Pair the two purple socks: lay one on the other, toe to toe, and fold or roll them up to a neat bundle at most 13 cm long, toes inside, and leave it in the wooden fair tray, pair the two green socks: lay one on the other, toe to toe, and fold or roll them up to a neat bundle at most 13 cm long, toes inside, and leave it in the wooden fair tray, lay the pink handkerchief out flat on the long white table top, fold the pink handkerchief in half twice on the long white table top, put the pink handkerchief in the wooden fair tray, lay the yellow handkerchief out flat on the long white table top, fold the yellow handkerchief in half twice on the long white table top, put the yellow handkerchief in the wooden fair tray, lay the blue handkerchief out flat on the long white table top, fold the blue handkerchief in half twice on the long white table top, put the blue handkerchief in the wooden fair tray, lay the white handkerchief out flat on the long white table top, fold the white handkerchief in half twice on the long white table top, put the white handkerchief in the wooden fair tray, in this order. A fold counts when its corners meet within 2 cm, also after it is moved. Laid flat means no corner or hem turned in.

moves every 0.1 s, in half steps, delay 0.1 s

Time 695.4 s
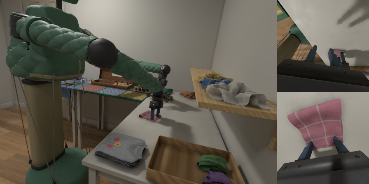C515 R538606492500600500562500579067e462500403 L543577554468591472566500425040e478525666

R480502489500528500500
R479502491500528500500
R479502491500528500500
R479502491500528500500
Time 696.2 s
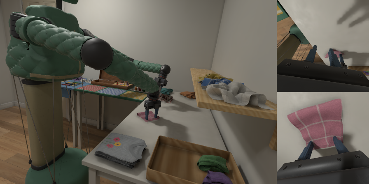C515 R530606489500600500588500547067e458501396 L543577554468591472566500425040e478524666

R474502494500528500500
R474502494502528501500
R474502494502528501500
R473502496500528500500
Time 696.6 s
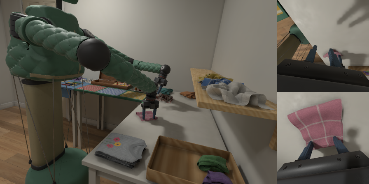C515 R526606488500600500596500529067e456502393 L543577554468591472566500425040e478525666

R471502497500528500500
R473502496500530500500
R471502497500530500500
R471502497500528500500
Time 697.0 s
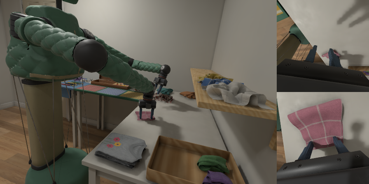C515 R521606488500600500599500511067e455503391 L543577554468591472566500425040e478525666

R470502499500528500500
R470502499500528500500
R470502499500528500500
R470502502500528500500
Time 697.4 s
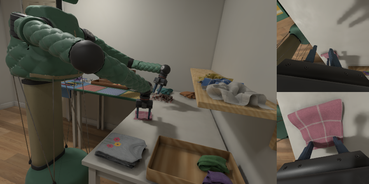C515 R516606488500600500599500489067e452504388 L543577554468591472566500425040e478525666

R470502502500526500500
R470502502500526500500
R470502502500526500500
R472502503500526500500
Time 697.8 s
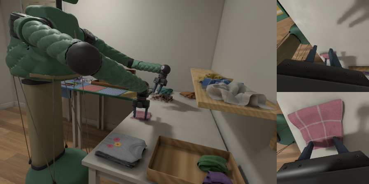C515 R510606488500600500596500471067e450506386 L543577554468591472566500425040e478525666

R471502505500526500500
R472502503500526500500
R470502502500522500500
R470502502500512500500
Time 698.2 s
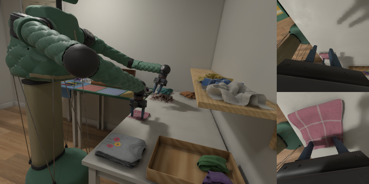C515 R505606489500600500589500455067e448508384 L543577554468591472566500425040e478525666

R472502503500506500500
R472502503
R472502503500504500500
R473502504
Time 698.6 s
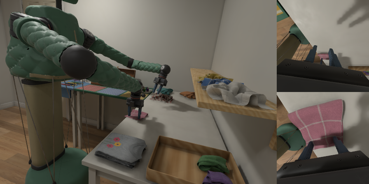C515 R500606490500600500588500452067e447509383 L543577554468591472566500425040e478525666

R476502504
hold
hold
hold
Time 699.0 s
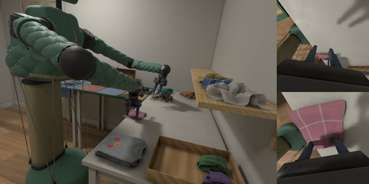C515 R498606491500600500587500451067e446510383 L543577554468591472566500425040e478525666

R498492499
R497488497
R497484497
R496482499498502499496
R496478499493500489500
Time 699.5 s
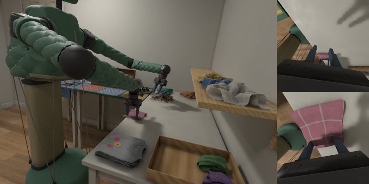C515 R498604491500600500587500451067e446508382 L543577554468591472566500425040e478525666

R491478498489498481490
R481476498487496474496
R472474500487496474500
R466476501487498474500
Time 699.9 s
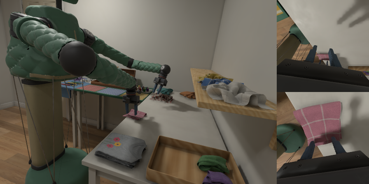C515 R495600491514599493587484453057e447505382 L543577554468591472566500425040e478525666

R466478501486498476492
R464482500484498475500
R469486500484498475489
R472494500487498474500e515502520
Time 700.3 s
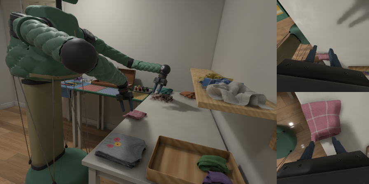C515 R489596491532593483583464457059e449504383 L543577554468591472566500425040e478525666

R474498500487498474487
R476502498487500474500
R478504498487500474496
R477510500487500474500
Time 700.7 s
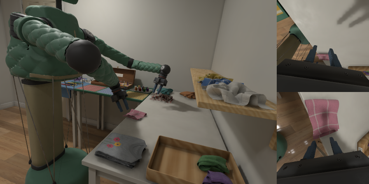C515 R484596491549584475575445462043e452506388 L543577554468591472566500425040e478525666

R478514498486500476500
R477516500486500473500
R482516501487500474500
R487512500493500484500
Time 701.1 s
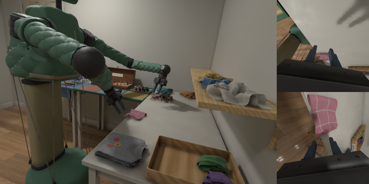C515 R480599491563571468563429468043e454512394 L543577554468591472566500425040e478525666

R493504499497500495497
R497498497
hold
hold
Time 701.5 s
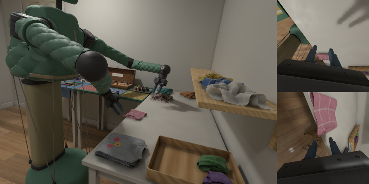C515 R479600491566567466560426470040e455513395 L543577554468591472566500425040e478525666

hold
R500510500
R500522500500500500505
R504524498
R507518498
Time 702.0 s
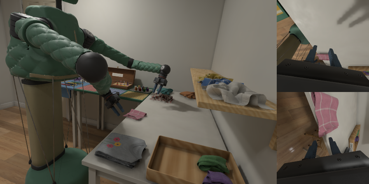C515 R479604491566567466560426470040e455515396 L543577554468591472566500425040e478525666

R512510494e502496501
R519506492e503490500
R526504490
R527504489
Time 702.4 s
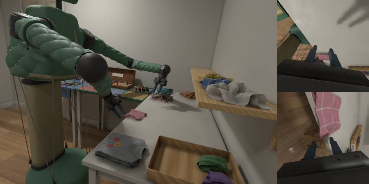C515 R483606490566567466560426470045e455514396 L543577554468591472566500425040e478525666

R526500490
R519498492501500498487
R504496498
R494494501500500500474
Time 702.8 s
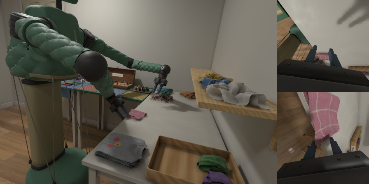C515 R488607488566567466560426470045e455513395 L543577554468591472566500425040e478525666

R486490504
R485490506500500500486
R485492506
R486496504500500500495
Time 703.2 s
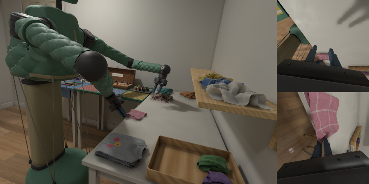C515 R486606489566567466560426470009e455513396 L543577554468591472566500425040e478525666

R487496503
R487500503
hold
hold
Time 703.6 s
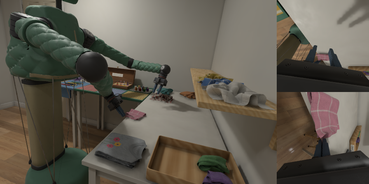C515 R484605490566567466560426470002e455514396 L543577554468591472566500425040e478525666

hold
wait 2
R502486501
R505476504
R506472505
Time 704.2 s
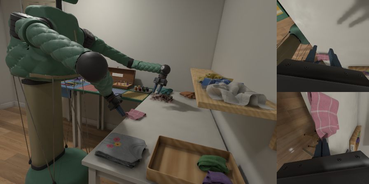C515 R485603491566567466560426470002e455513396 L543577554468591472566500425040e478525666

R506474505
R511472506
R512472507
R512474510
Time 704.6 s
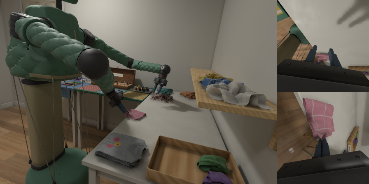C515 R487599492566567466560426470002e456510396 L543577554468591472566500425040e478525666

R510476510e511484509
R506484505
R502492501
R498498499501500498500
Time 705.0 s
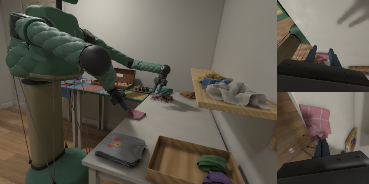C515 R489595494566567466560426470002e458507397 L543577554468591472566500425040e478525666

hold
hold
hold
R511486509
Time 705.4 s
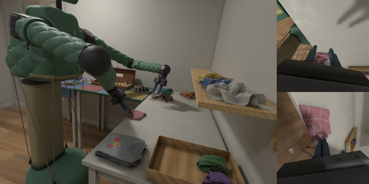C515 R489595494567567467560426469002e458508397 L543577554468591472566500425040e478525666

R523476519
R526474521
R519480515499498502500
R512484510
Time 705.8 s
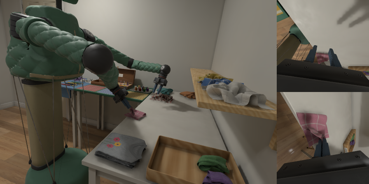C515 R493592497566567467560426470002e459506400 L543577554468591472566500425040e478525666

R506490505
R498500499
R492506494
R486514489
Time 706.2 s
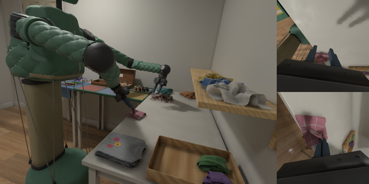C515 R494591498566567467560426470002e460505400 L543577554468591472566500425040e478525666

R483520486
R480524486
R480522486
R482520488
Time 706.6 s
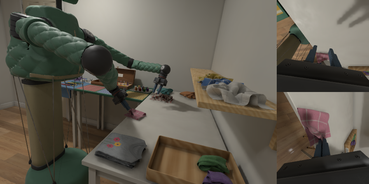C515 R491595495566567467560426470002e459507399 L543577554468591472566500425040e478525666

R484518487
R486518492
R486516492
R485518493
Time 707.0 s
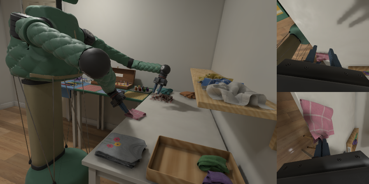C515 R488600493566567467560426470002e457511397 L543577554468591472566500425040e478525666

R487516494e499508504
R493510497
hold
hold
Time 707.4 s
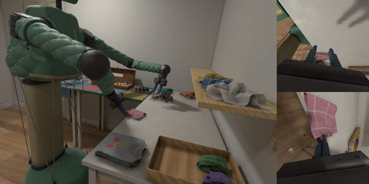C515 R487603492566567467560426470002e457512398 L543577554468591472566500425040e478524666

hold
L483498463507498495500
L469500426510498490496
L463502409512498489500
L464502414510496488494
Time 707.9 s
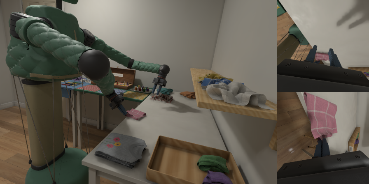C515 R487603492566567467560426470002e456512397 L539577544472593476567501426040e482527659

L461504417511496486500
L463506421511496486500
L462508420512496489500
L462506426512496489496
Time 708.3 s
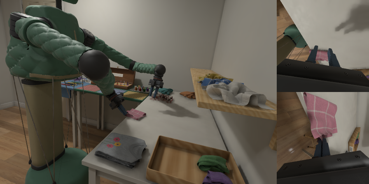C515 R487603492566567467560426470002e457512398 L532579527482597483569500428034e488532649

L462508429510496488500
L461508427510496488500
L461512427505498491500
L460512429501498493500
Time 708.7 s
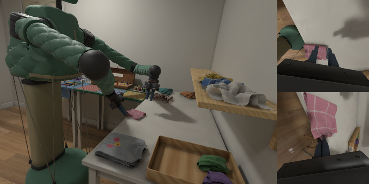C515 R487603492566567467560426470002e457512398 L525582512490599490571500430030e492536636

L459518433499496494500
L456520434499496494497
L458522438498498496500
L456524436498498496500
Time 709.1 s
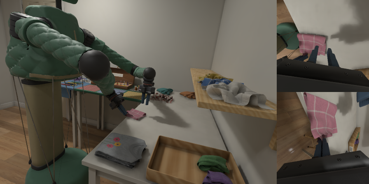C515 R487603492566567467560426470002e457512398 L517585500494599490573497431030e494541628

L457528439499496494500
L459526446498496493500e502524453
L471516466
hold
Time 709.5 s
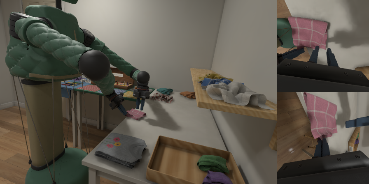C515 R487603492566567467560426470002e457512398 L508592487498599488574493433027e494547617

R497496500 L497496497
hold
hold
hold
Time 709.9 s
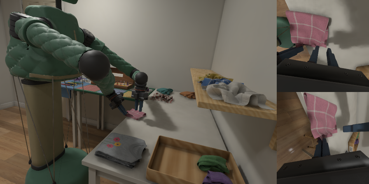C515 R487603492566567467560426470002e457512398 L508592486498599488574493433027e494547617

L498498499
hold
L498498499
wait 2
L488520498505504497496
L481542498511508493492
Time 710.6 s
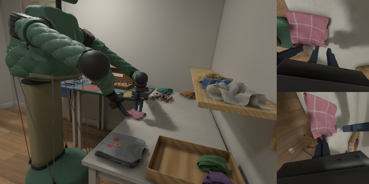C515 R487603492566567467560426470002e457512398 L507594486499599489573493432024e494548616

L480546496512510492500
L486536499511510493500
L492526501507506495500
L496518502
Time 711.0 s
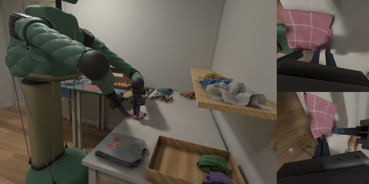C515 R487603492566567467560426470002e457512398 L505602486503600496569495427019e493550613

L497512500
L498506499
hold
hold
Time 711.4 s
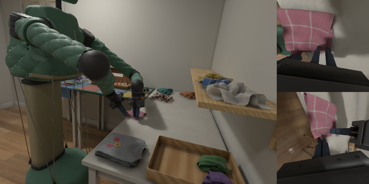C515 R487603492566567467560426470002e457512398 L505604486503600496568495427019e493551613

hold
L498498499
L497500500
L497502500
hold
L497500497
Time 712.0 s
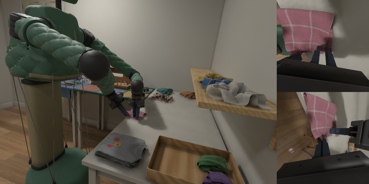C515 R487603492566567467560426470002e457512398 L504605486503600496569495427019e493551613

L497502497
L498502499
L498502499
L498500499
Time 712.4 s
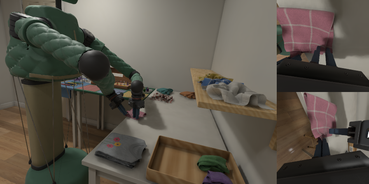C515 R487603492566567467560426470002e457512398 L504606486503600496568495427019e493551613

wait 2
L498500499500500500497
L497500500
L496500502500500500492
L495500503
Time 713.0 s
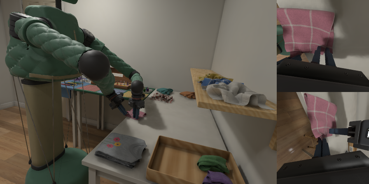C515 R487603492566567467560426470002e457512398 L504606486503600496568495427012e492551613

L495500503501500498497
L495500503
L493500502500500500497
L493500502
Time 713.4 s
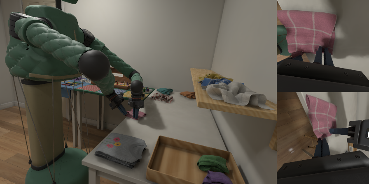C515 R487603492566567467560426470002e457512398 L504606487503600496569495427002e492551614

L495500503500500500505
hold
L496500502500500500495
hold
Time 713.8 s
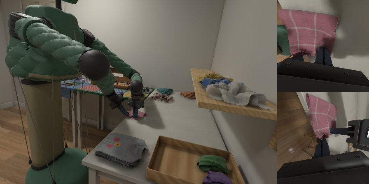C515 R487603492566567467560426470002e457512398 L503606487503600496569495427004e492551615

hold
hold
L497500500
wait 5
L498494499
L500488497
L503486497
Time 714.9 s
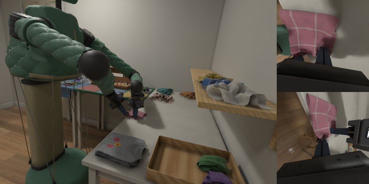C515 R487603492566567467560426470002e457512398 L503606487503600496569495427002e492551615

L503484497
L503484497
L500484497
L500490497
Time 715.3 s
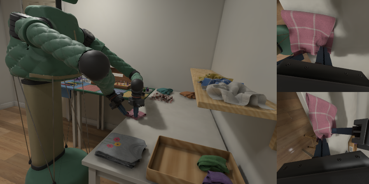C515 R487603492566567467560426470002e457512398 L504603487503600496569495427002e493550614

L498496499
hold
hold
hold
R497488500 L498486499503496500500
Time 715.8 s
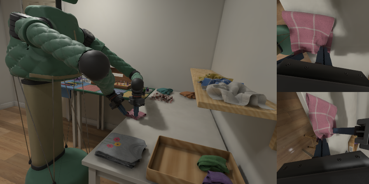C515 R487603492566567467560426470002e457512398 L504602487503600496569495427002e493550614

R499478502 L501478496505492504500
R499476502500500497500 L502476494506490505500
R499482502 L505484494506490505500
R497490500 L506490492506490505500
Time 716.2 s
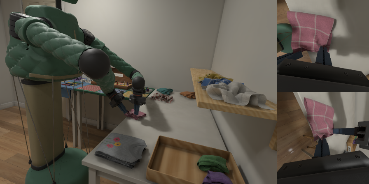C515 R487599493567566467560425471002e457510398 L505599486501600500572499431002e494549612

R496496499500502500500 L508494491508488509500
R493498499 L508496486508488509500
L510496485508488509500
R493498499 L507498485508488509500
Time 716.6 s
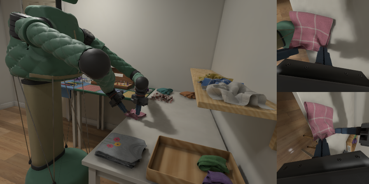C515 R487599493567566466559425470002e457510398 L507598484494600505578507437002e495550607

L507496488508486509500
R489500504 L506498489505490507500
R489504504502498501500 L505502494502494504500
R488508506 L505506494500494503500
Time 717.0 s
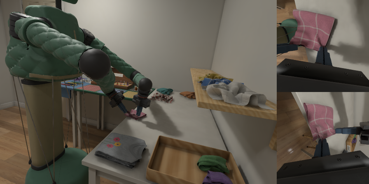C515 R487599492567566466559425470002e457510398 L508599482486598510581517444002e496551601

R486512504 L505510494502494501500
R488516506 L503514493502496501500
R488516506 L503514493502496501500
R488510506 L504508495500496500500
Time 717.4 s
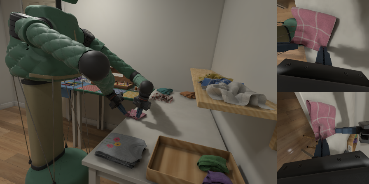C515 R487603492567565466558424470002e457513398 L508603482482598512581522446002e495552599

L505498497
hold
hold
R489498507 L503496497
R488498508503498505500 L500496500497496495500
